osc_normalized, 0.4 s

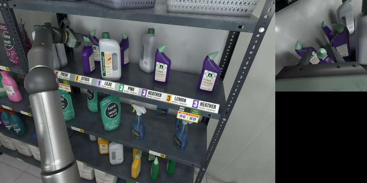R 671 292 957, 85 -44 -29, -52 -78 -35, 62. Base. Camera -143 -283 1240, 80 26 -54, 33 -94 3

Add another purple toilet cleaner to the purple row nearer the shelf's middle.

[0.003, -0.004, -0.004, 0.000, 0.000, 0.000, 0.60, 0.000, 0.000, 0.000]
